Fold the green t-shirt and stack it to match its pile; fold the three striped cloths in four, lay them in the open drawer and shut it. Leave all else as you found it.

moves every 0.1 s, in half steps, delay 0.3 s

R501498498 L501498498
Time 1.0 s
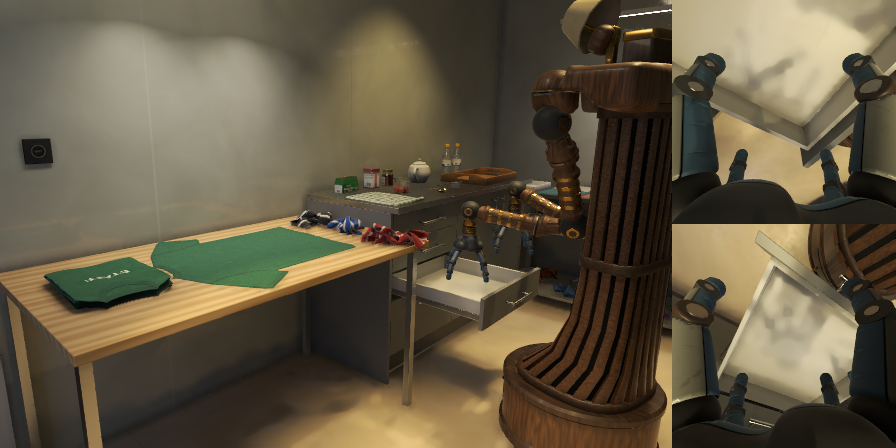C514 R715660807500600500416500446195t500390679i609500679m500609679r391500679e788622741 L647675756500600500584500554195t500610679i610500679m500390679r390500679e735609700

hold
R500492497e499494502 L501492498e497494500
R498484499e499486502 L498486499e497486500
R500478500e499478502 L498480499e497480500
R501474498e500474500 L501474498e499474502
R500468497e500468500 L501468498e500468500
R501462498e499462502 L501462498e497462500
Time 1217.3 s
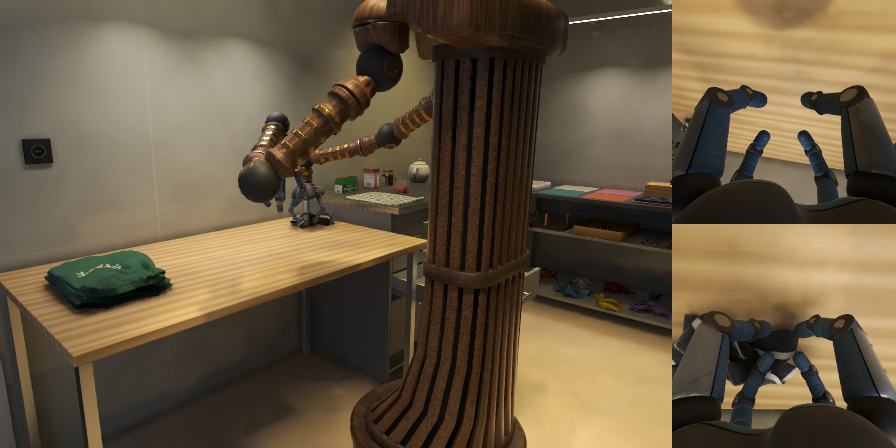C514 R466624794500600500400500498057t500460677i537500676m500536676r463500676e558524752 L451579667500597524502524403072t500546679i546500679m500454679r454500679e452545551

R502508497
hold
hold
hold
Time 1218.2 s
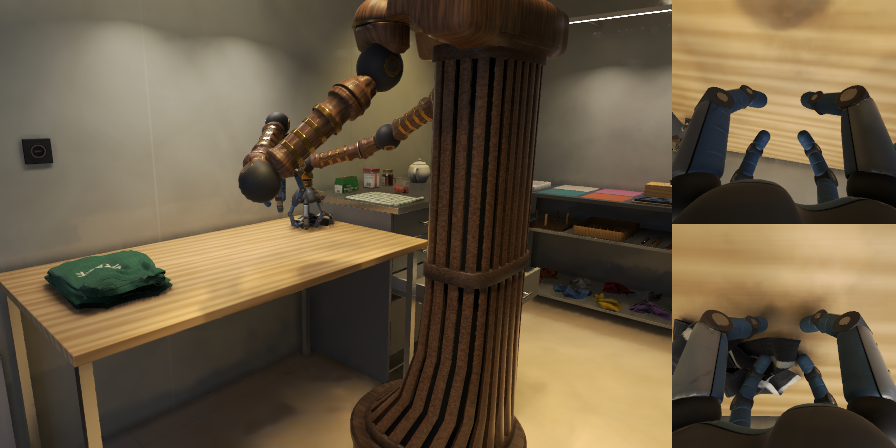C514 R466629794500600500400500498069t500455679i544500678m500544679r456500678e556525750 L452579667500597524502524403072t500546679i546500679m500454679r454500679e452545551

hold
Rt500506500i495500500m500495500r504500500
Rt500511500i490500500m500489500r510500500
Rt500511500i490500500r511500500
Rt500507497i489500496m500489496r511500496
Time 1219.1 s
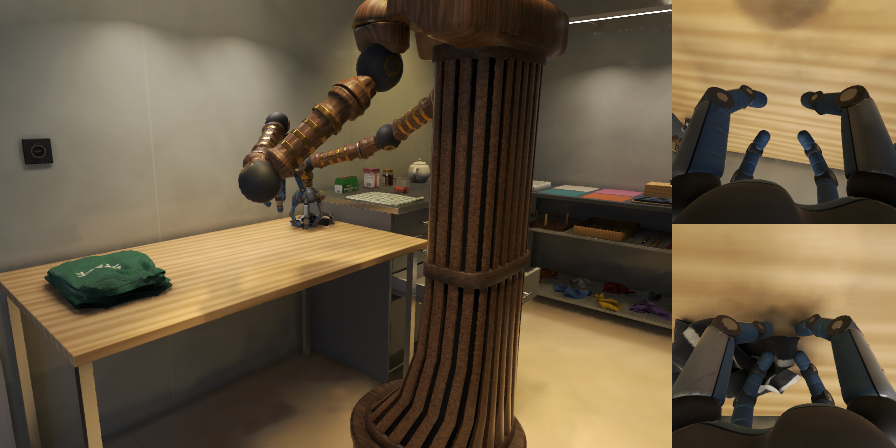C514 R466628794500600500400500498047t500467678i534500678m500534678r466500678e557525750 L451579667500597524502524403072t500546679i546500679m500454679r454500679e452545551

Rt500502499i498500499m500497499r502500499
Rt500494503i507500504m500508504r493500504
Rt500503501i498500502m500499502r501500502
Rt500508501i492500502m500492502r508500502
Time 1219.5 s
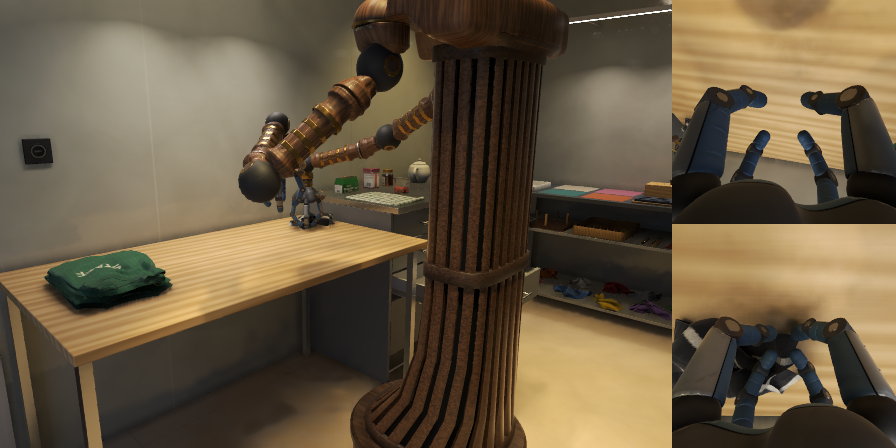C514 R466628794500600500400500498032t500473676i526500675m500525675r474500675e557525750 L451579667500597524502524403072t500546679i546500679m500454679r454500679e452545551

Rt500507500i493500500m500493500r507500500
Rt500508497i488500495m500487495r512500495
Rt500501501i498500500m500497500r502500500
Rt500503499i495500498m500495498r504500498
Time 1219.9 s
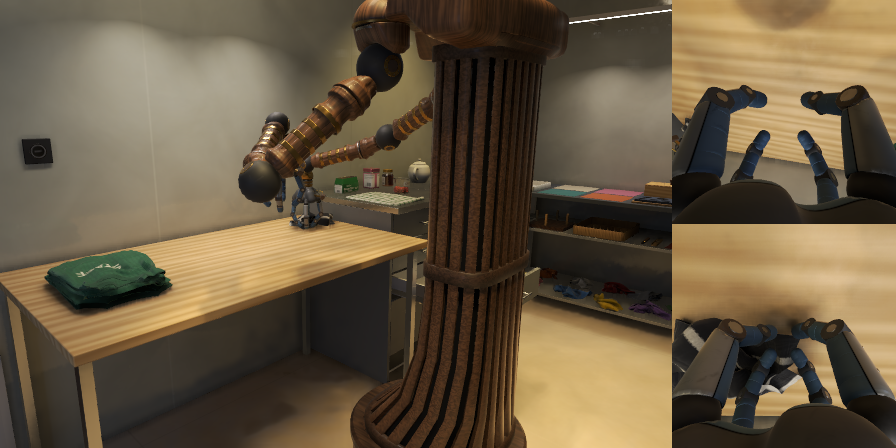C514 R466628794500600500400500498032t500475679i527500679m500526679r473500679e557525750 L451579667500597524502524403072t500546679i546500679m500454679r454500679e452545551

Rt500511494i484500492m500484491r516500492
Rt500500501i500500501m500501501r501500501
Rt500504499i495500498m500494498r505500498
Rt500511493i484500489m499483489r517501489
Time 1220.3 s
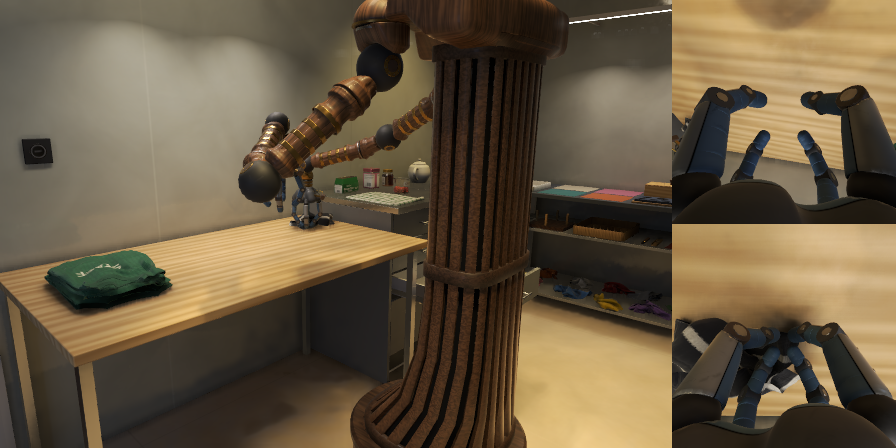C514 R466628794500600500400500498021t500479678i520500677m500519677r479500677e557525750 L451579667500597524502524403072t500546679i546500679m500454679r454500679e452545551

Rt500526482i466500474m500464473r534500474
Rt500495504i508500506m499509505r491501505
Rt500494506i508501507
Rt500490505i506501506
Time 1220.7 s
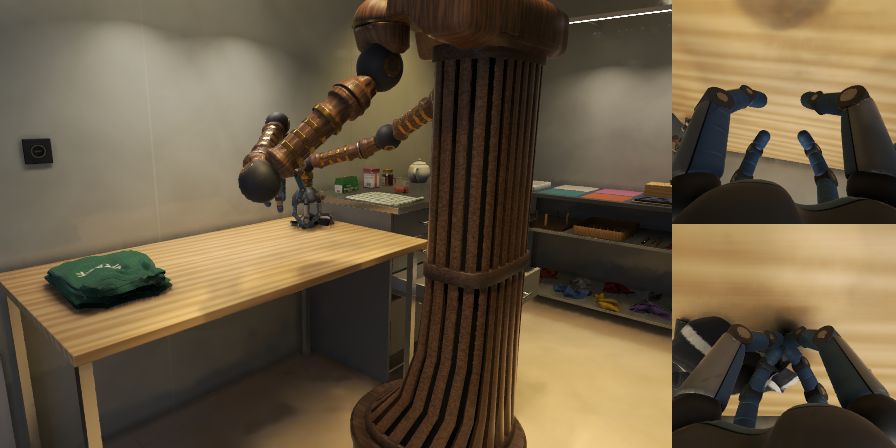C514 R466628794500600500400500498002t500489673i510499672m502511673r487498673e557525750 L451579667500597524502524403072t500546679i546500679m500454679r454500679e452545551

Ri500501503
Ri497501501
Ri495500500
Ri494500499
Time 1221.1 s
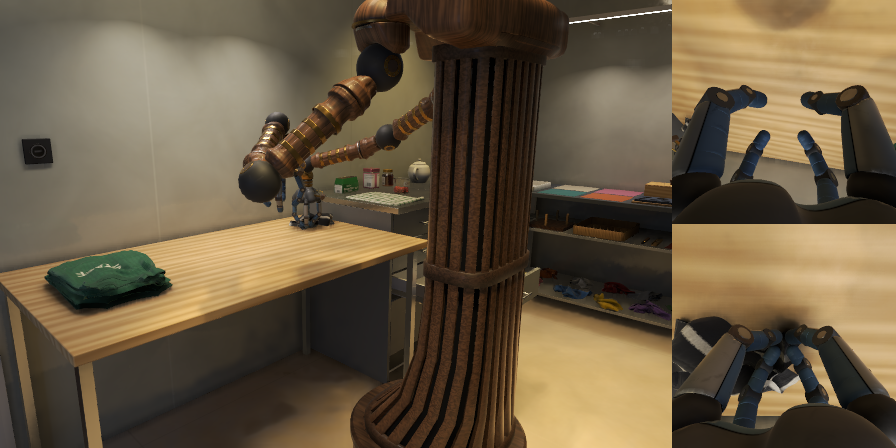C514 R466628794500600500400500498019t500481678i517500678m500519678r478499678e557525750 L451579667500597524502524403072t500546679i546500679m500454679r454500679e452545551

Ri494500499
Ri495500500
Ri495500500
Ri494500502
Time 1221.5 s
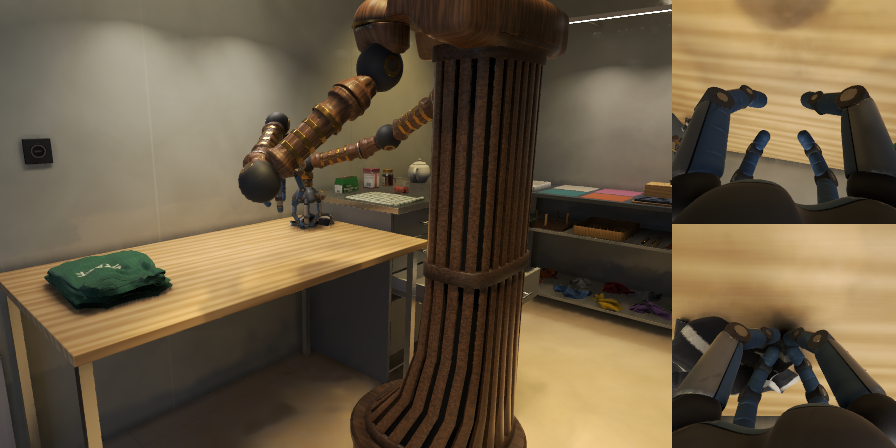C514 R466628794500600500400500498022t500479678i512500679m500520679r478499679e557525750 L451579667500597524502524403072t500546679i546500679m500454679r454500679e452545551

Ri494500501
Rt500504498i488500496m500492497r507501497
Rt500516491i474500479m500475485r525501486
Rt500527483i463500464m500462472r538500473
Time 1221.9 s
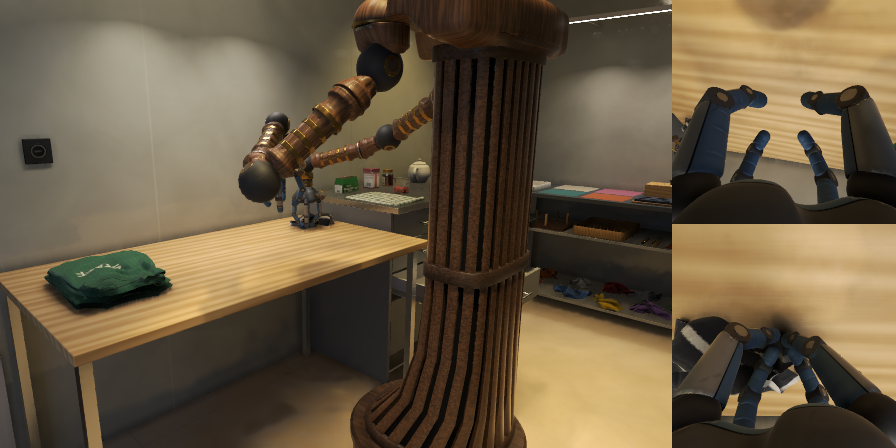C514 R466628794500600500400500498022t500479678i507500681m500520679r477499679e557525750 L451579667500597524502524403072t500546679i546500679m500454679r454500679e452545551

Rt500526482i465500462m500463469r538500470
Ri466501465m500465471
Ri466501466r536500472
hold
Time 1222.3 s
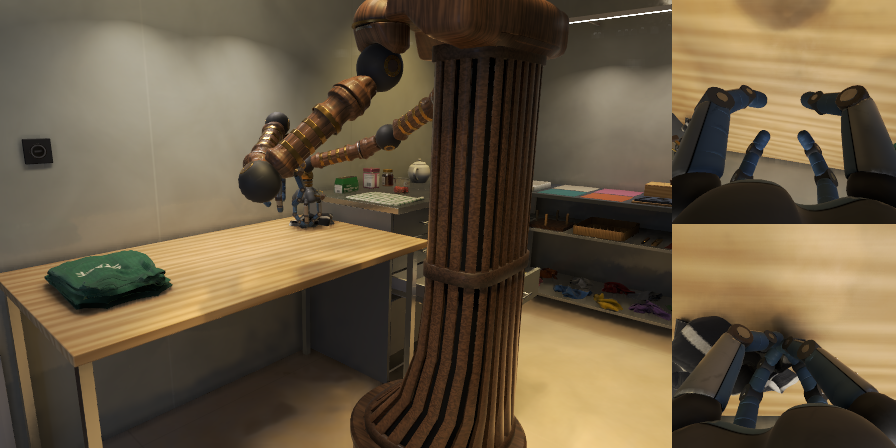C514 R466628794500600500400500498006t500486675i497499675m501512675r485500675e557525750 L451579667500597524502524403072t500546679i546500679m500454679r454500679e452545551

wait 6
R505484493 L502500504498504506500
R505470489502500504500 L501502508499508512500
R505466489504500505500e528496522 L502504511498510513500
R505466489e520492517 L505504511498510513500
R504466491502500504500 L503504510498510513500
R503468490t500494504i507501506m499505504r495500504 L501504508498510513500
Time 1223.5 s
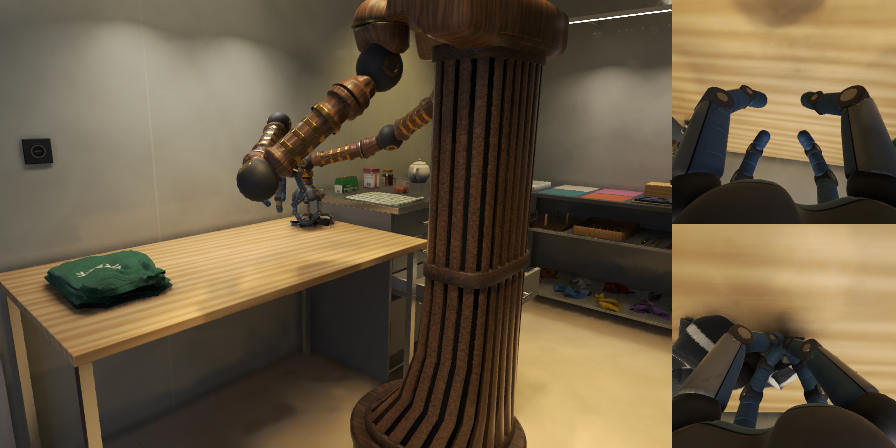C514 R466626793500600501400500498006t500487675i497499674m501512675r485500675e561526752 L451580667497597524499524403072t500546679i546500679m500454679r454500679e451544552

R503468490503500502500t500497504i504501505m499503504r498500504 L500502510498510513500
R504466488503500502500i508501504m499501504 L500504510501510513500
R506464482503500507500t500503501m499497501r503500501 L503506510507516510500
R505460476505500511500t500505500m499494499r505500500 L503506510517522507500
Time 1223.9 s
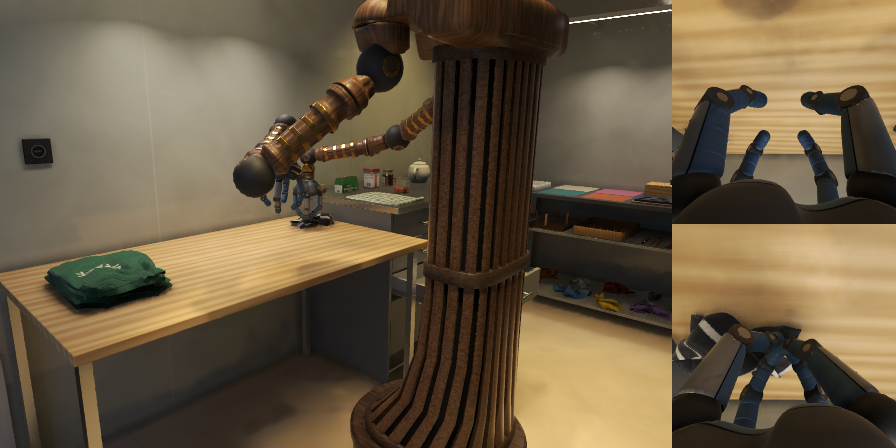C514 R467618791496600504400496498007t500486675i498499675m501513675r484500676e567526757 L451581670488597523487521403072t500546679i546500679m500454679r454500679e448542554

R506466475503500510500t500506500i504500501m500492499r506500500 L501506508518520506500
R503480485t500507500r506500500 L500502503510512503500
R502496497t500508499m500491498r506500500
R502502501500500500500t500509498m500490497r507500499
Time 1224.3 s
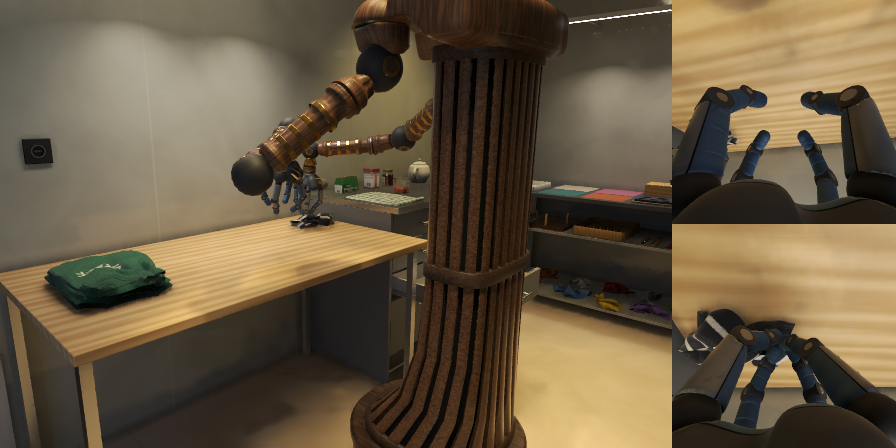C514 R467610788491599507400491498013t500484680i503500678m500516680r484500679e575527760 L450583673484594530474525407072t500546679i546500679m500454679r454500679e448541551

Rt500508496i497499498m500489495r506500497
Rt500509495i495499497m500487493r508500495
Ri496499497
Rt500508496m500488494r508499496
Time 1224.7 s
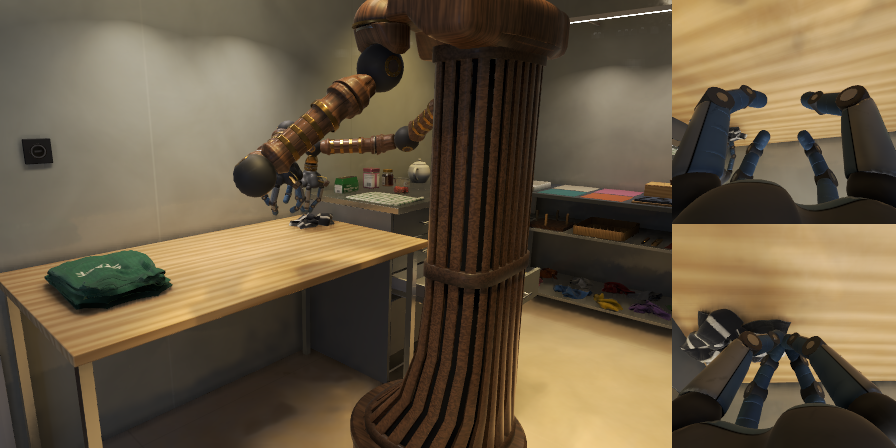C514 R467608786489599508401489498009t500486682i505501679m500515682r488500680e577528760 L450583673485593535469529410072t500546679i546500679m500454679r454500679e450541548

R503498502t500506496i499499498m500491495r505499497
R503498507498500499500t500503497i502499499m499494496r503499498
R503498507t500496498i510499501m499502497r496500499
R503498507500500497500t500500498i506499501m499498497r500500499
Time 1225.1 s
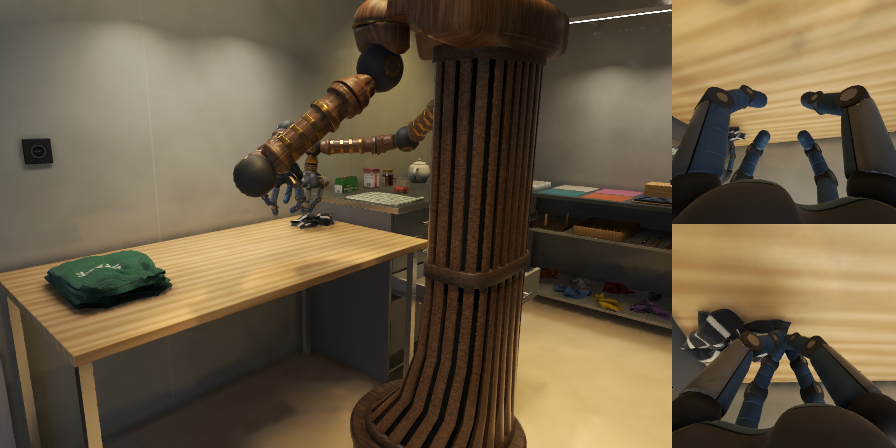C514 R467608786489599508401489498007t500488681i505501678m500514682r489501680e577528761 L450583673485593535469529410072t500546679i546500679m500454679r454500679e450541548

R504498508t500496499i510499502m500504498r495500500
R504496508t500498499i505500500m500502499r497500500
R504498508498500499500t500493500i509500500m500507500r492500500
R504498508t500498500i503500500m500502500r497500500
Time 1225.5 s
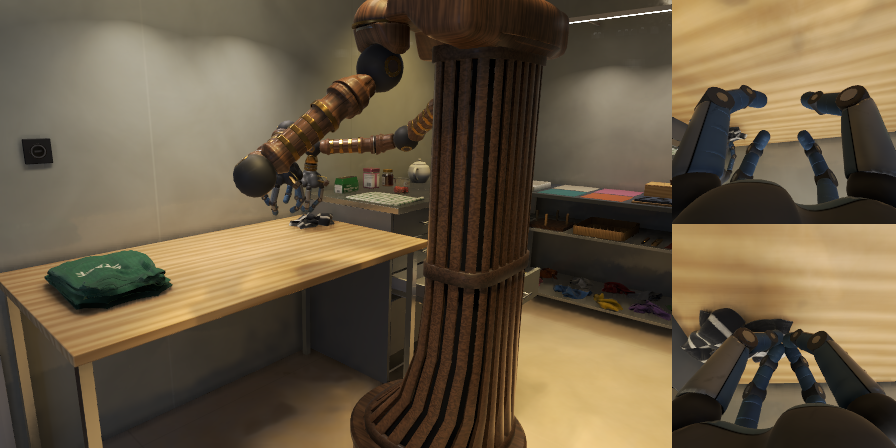C514 R467608787491599507400491498010t500485679i511500678m499515680r488500679e576527761 L450583673485593535469529409072t500546679i546500679m500454679r454500679e450541548

R504498505498500499500t500494500i507500500m501507500r492500500
R504498505t500498500i503500500m501503500r496500500
R504498508500500497500t500493500i508500500m501508500r491500500
R504498508t500498500i503500501m501502500r497500501
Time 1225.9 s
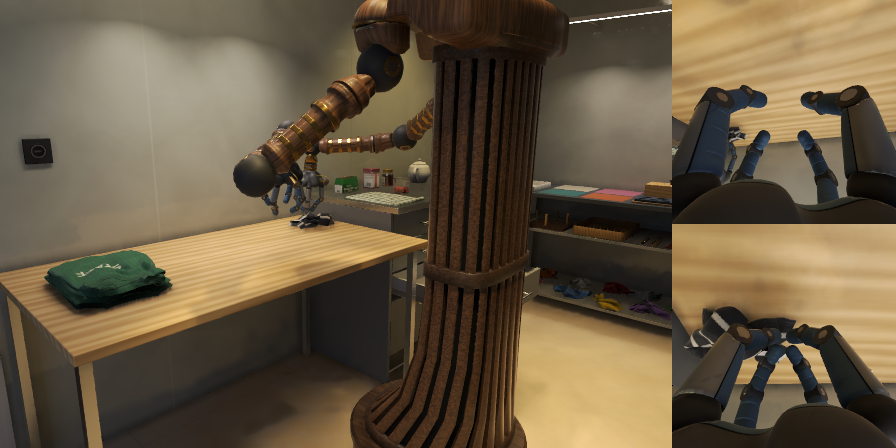C514 R468608789492599506400492498019t500480679i519500678m499519679r482500678e575526761 L450583673485593535469529409072t500546679i546500679m500454679r454500679e450541548

R503498507498500499500t500493500i507500501m500507500r493500501
R504498505498500499500t500498500i503500500m500502500r497500500
R504498505t500493500i507500500m500508500r492500500
R505498506498500499500t500499500i502500500m500502500r498500500
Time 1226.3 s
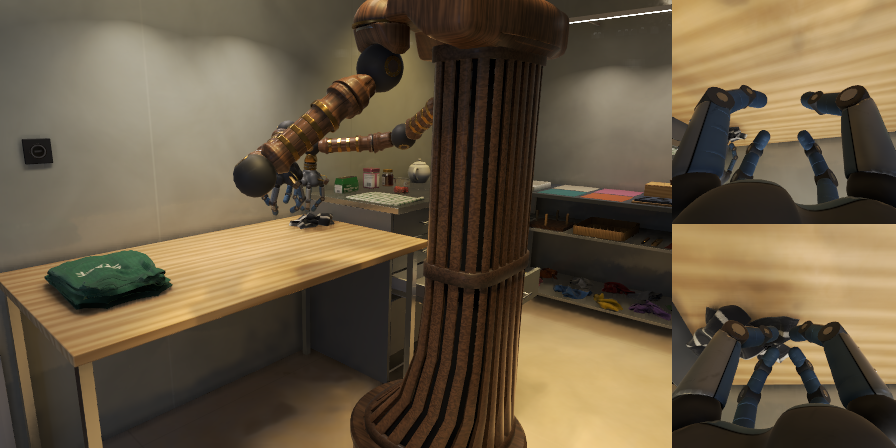C514 R468608791493600505400493498030t500475679i525500678m500525679r476500678e574525761 L450583673485593535469529409072t500546679i546500679m500454679r454500679e450541548

R504498508t500494500i507500500m500507500r493500500
R503496507500500497500t500498500i502500500m500502500r498500500
R504496508t500492500i508500500m500507500r492500500
R504498508t500498500i502500500m500502500r498500500
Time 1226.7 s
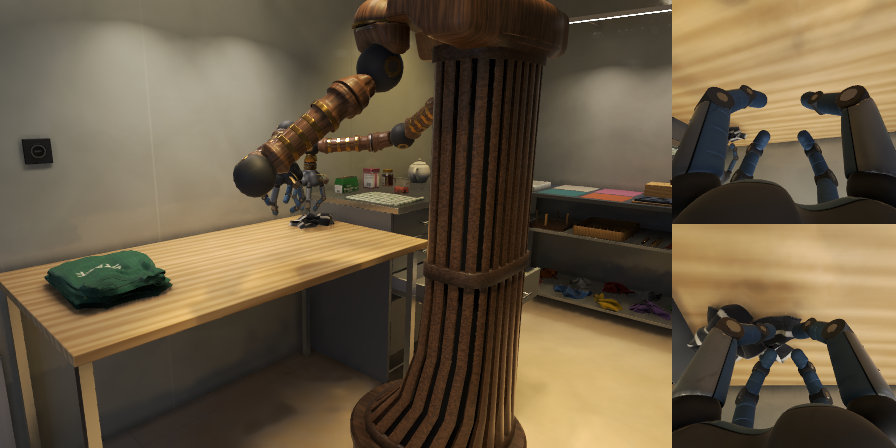C514 R468608792494600504400494498041t500470679i530500679m500530679r470500679e573524760 L450583673485593535469529409072t500546679i546500679m500454679r454500679e450541548

R505498506498500499500t500493500i507500500m500507500r493500500
R504498505t500498500i502500500m500503500r498500500
R503498507500500497500t500493500i508500500m500508500r492500500
R503498507t500490500i511500500m500511500r489500500
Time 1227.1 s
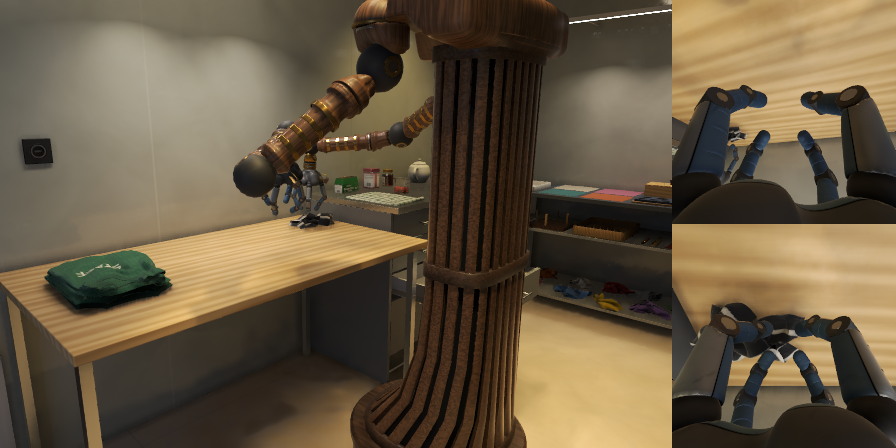C514 R469608794496600504400496499050t500465679i535500679m500534679r465500679e571523760 L450583673485593535469529409072t500546679i546500679m500454679r454500679e450541548

Rt500487500i513500500m500513500r487500500
R504498501t500491500
hold
hold
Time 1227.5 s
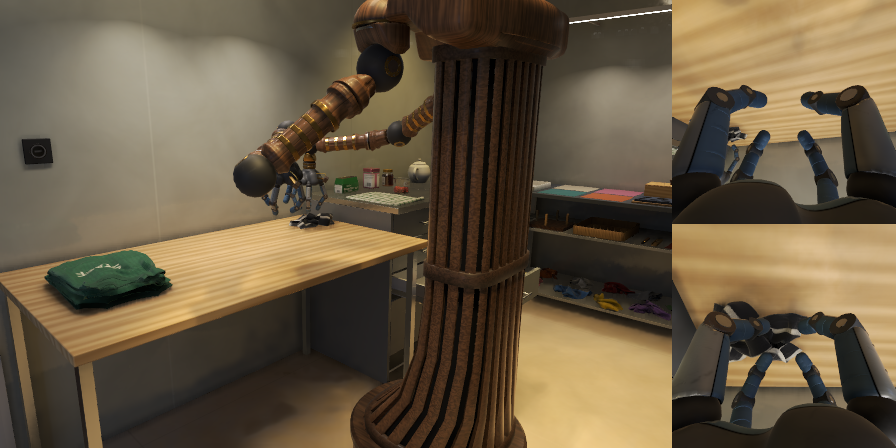C514 R469608796497600503400497498065t500457679i542500679m500542679r458500679e569522760 L450583673485593535469529409072t500546679i546500679m500454679r454500679e450541548

R500510500498500499500t500502500i499500500m500499500r501500500
R499522502t500505499i493500499m500493499r507500499
R497526500t500502500i498500500m500498500r502500500
R496524502500500500500t500504499i495500499m500495499r506500499
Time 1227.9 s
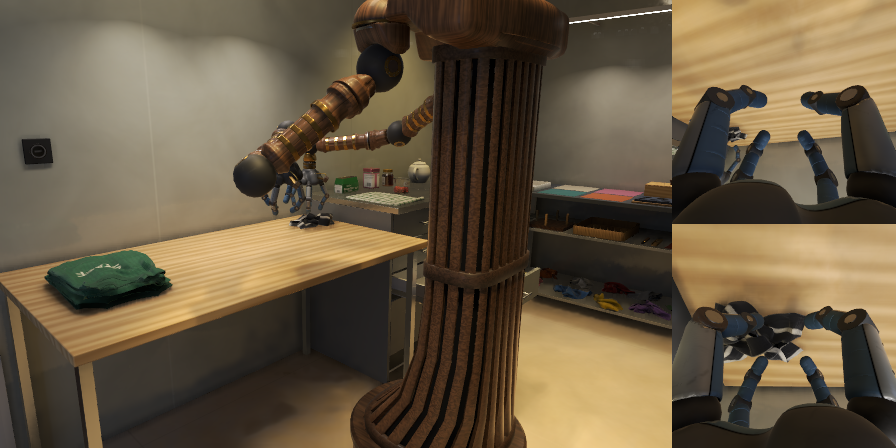C514 R469608796497600503400497498083t500448679i551500679m500551679r449500679e569522760 L450583673485593535469529409072t500546679i546500679m500454679r454500679e450541548

R496524502498500499500t500513496i482500494m500482494r518500494
R496524502t500504500i496500500m500496500r504500500
R496524502t500502502i499500502m500499502
R498524503500500500500t500500501i499500501m500499501r501500501
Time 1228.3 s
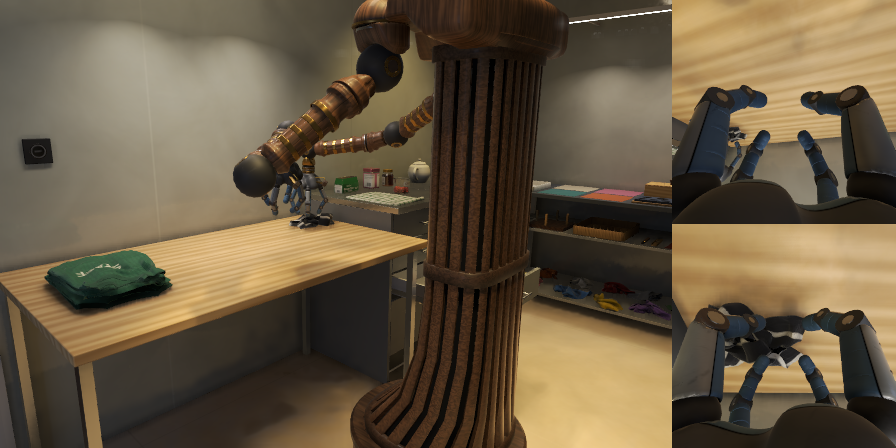C514 R468613797498600502400498498077t500452678i548500678m500548678r452500679e565523757 L450583673485593535469529409072t500546679i546500679m500454679r454500679e450541548

R499524502t500499501i501500501m500501501r499500501
R497522500500500500500t500504499i494500499m500495499r505500499
R500520500t500512496i484500494m500485494r515500494
R503516500t500501500i500500501m500500501r500500501
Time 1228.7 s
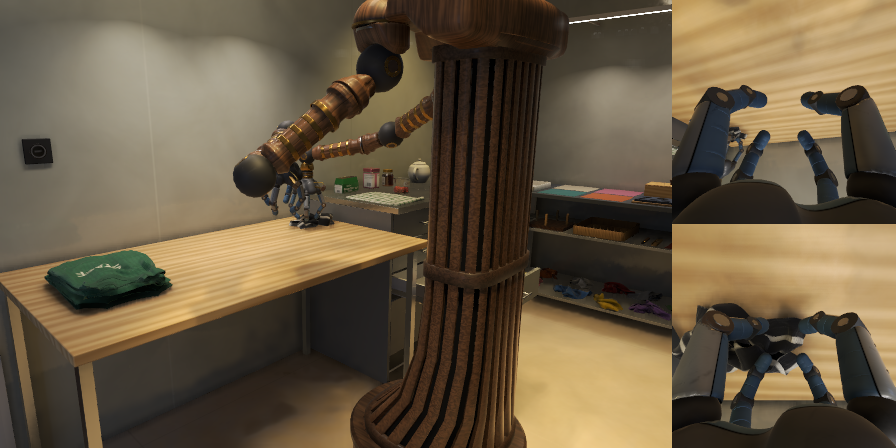C514 R467620798499600500400499498064t500458679i541500678m500541678r459500678e559523754 L450583673485593535469529409072t500546679i546500679m500454679r454500679e450541548

R506514499500500500500t500502500i497500500m500497500r503500500
R504514498t500494503i510500504m500509504r491500504
R504514498
R504514498r493500502
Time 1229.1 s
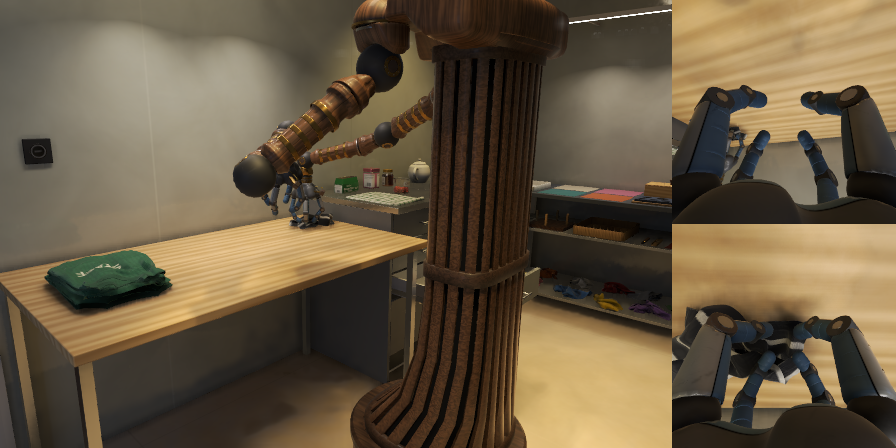C514 R466625798500600500400500498046t500466676i530500675m500531675r469500675e555523750 L450583673485593535469529409072t500546679i546500679m500454679r454500679e450541548

Rr495500502
hold
Rr496501502
Rr496501501
